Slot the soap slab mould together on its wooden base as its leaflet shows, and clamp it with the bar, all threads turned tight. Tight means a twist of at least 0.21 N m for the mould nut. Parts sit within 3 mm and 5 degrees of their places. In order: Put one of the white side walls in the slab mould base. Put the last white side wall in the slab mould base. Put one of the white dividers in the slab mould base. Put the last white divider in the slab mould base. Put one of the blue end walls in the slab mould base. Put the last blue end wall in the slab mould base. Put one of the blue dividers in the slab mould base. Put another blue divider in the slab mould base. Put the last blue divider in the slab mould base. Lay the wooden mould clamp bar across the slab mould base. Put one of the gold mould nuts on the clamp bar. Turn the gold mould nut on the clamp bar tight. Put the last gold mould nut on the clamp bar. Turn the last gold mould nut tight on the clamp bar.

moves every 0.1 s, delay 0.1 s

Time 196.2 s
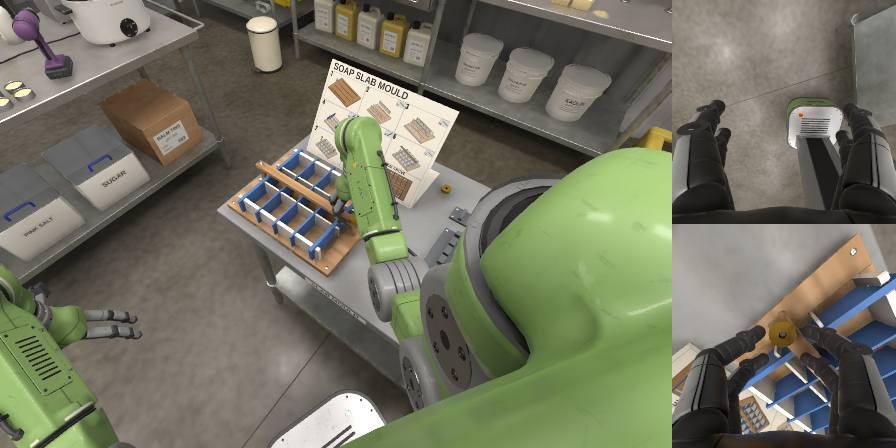C555 R511668377500600500409500458039t519472647i518528647m482527646r482473647e527623303 L383659289500600500584500554126t518574647i518426647m482426647r482574647e433619235 E467555

R495500493500448500500
R496499493500448500500
R498499492500448500500
R499500491500448501500
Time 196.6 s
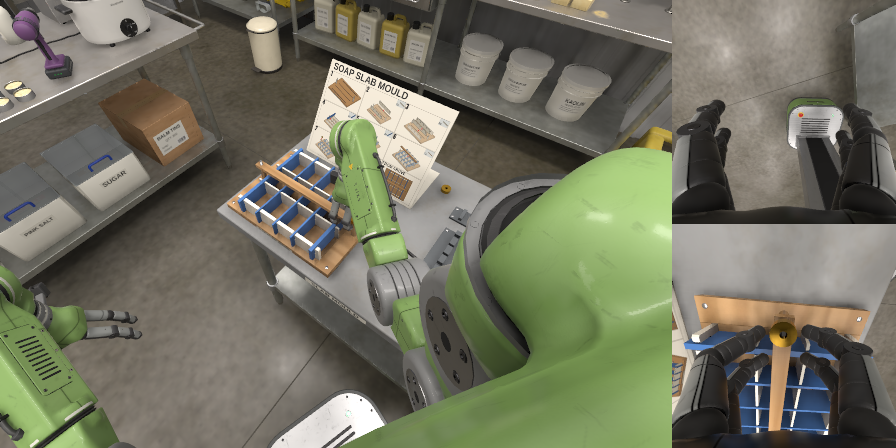C555 R509668375500600500457500410039t519472647i518528647m482527646r482473647e527621301 L383659289500600500584500554126t518574647i518426647m482426647r482574647e433619235 E467555

R500500491500448500500
R501499492500450500500
R502499493500457500500
R503499494500466500500
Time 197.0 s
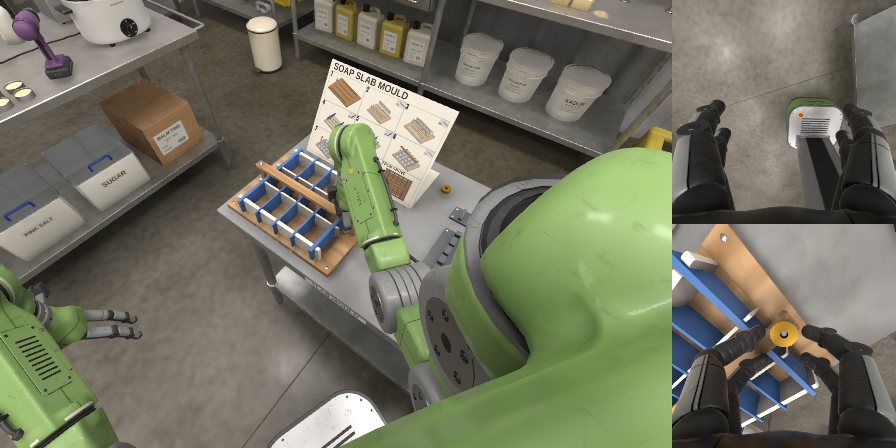C555 R509668372500600500533500405039t519472647i518528647m482527646r482473647e527619298 L383659289500600500584500554126t518574647i518426647m482426647r482574647e433619235 E467555

R502500496500480500500
hold
R501499499
hold
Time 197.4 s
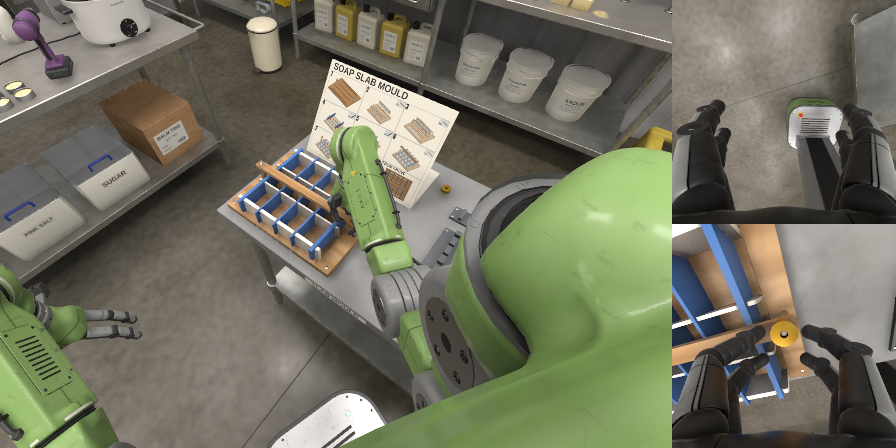C555 R509668370500600500562500421039t519472647i518528647m482527646r482473647e528618296 L383659289500600500584500554126t518574647i518426647m482426647r482574647e433619235 E467555

Rt500504499i500497500m500498500r500503500
Rt500506499i500495500m500496500r500505500
R500499499500501500500t500506500i500495500m500496500r500505500
R500499500500504500500t500504500i500495500m500496500r500505500
R500500501500509500500t500504500i500495500m500496500r500505500
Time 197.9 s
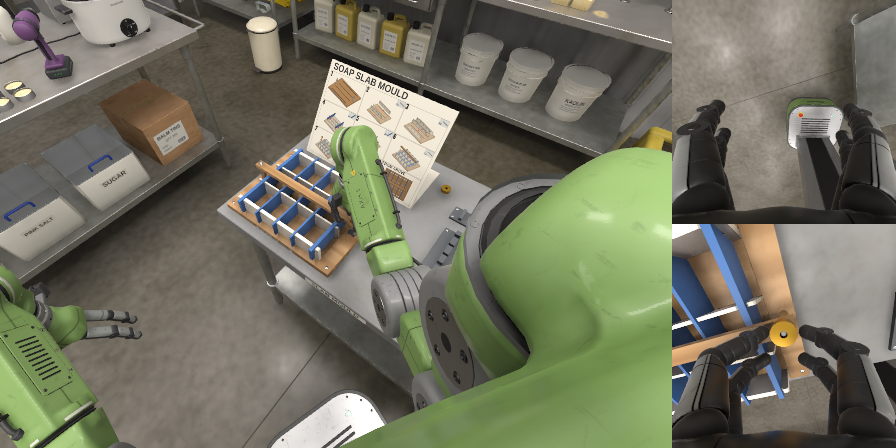C555 R509668370500600500561500421030t519477646i518524647m482524646r482477647e528618296 L383659289500600500584500554126t518574647i518426647m482426647r482574647e433619235 E467555

R499500502500521500500t500504500i500495500m500496500
R498499504500533500500t500501500i500499500m500499500r500501500
R498499506500543500500t500511496i500484494m500486495r500514494
R499500506500549500500t500520491i500471486m500474488r500527487
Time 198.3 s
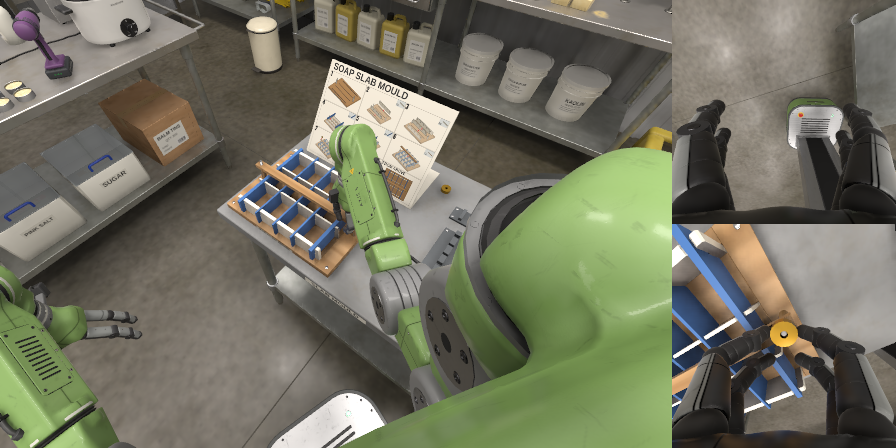C555 R509668372500600500534500406026t519479647i518522647m482520646r482481647e527619298 L383659289500600500584500554126t518574647i518426647m482426647r482574647e433619235 E467555

R501500506500551500500t500522490i500467484m500472487r500528486
R502499506500551500500t500521491i500470486m500484492r500516492
R504499506501551500500t500519493i500474489m500490496r500510496
R505499505501550500500t500516494i500477491m500493498r500507498
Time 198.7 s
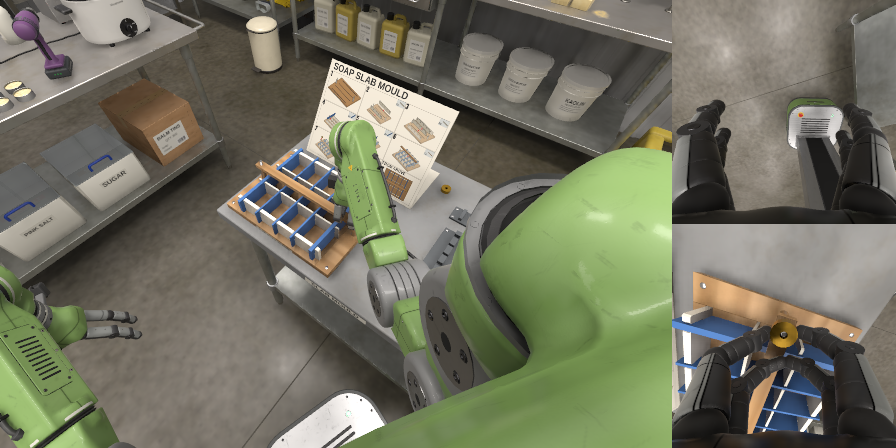C555 R509668375500600499461500408023t519481646i518520646m482506641r482496640e527622301 L383659289500600500584500554126t518574647i518426647m482426647r482574647e433619235 E467555

R506499504500551500500t500515495i500479493m500495499r500505499
R507499503500551500500t500513495i500482493m500497499r500503499
R507499502500551500500t500511496i500485495m500499500r500501500
R507499501500550500500t500509497i500488496m500502501r500498501
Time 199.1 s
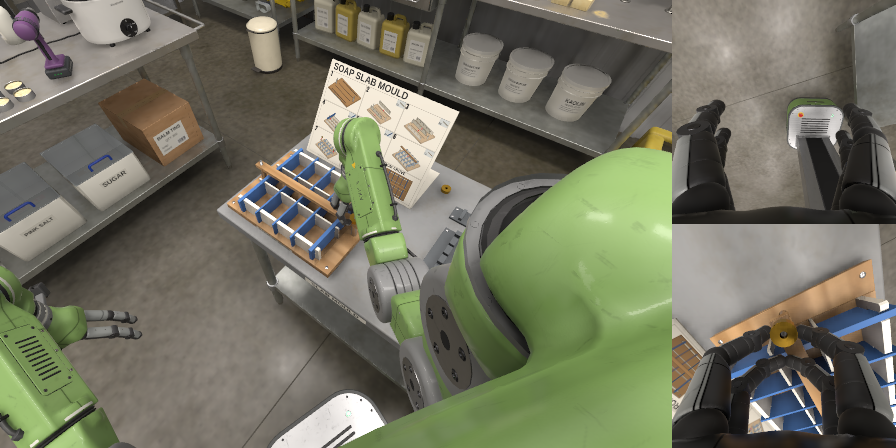C555 R511668377500600500408500461023t519480647i518520646m482507642r482495642e527624304 L383659289500600500584500554126t518574647i518426647m482426647r482574647e433619235 E467555

R507499499500543500500t500507498i500490498m500504502r500496502
R505499498500534500500t500505498i500493498m500503501r500497501
R503499498500519500500t500502500i500497500m500500499r500500499
R501499499500507500500t500500499i500500499m500498499r500502499
